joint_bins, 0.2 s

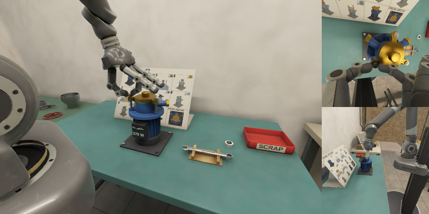R joints -23 5 16 126 -37 57 105, 424 197 204, 19 -17 -97, 36 -90 23, 13, tips 0 -20 158, 30 123 159, 0 17 160, -30 124 157. Torso joints 733. Camera 104 -285 371, 66 66 -36, 70 -71 -2

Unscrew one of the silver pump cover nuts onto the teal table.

124 129 124 127 128 129 202 22 128 128 128 128 128 128 128 128 128 128 128 128 128
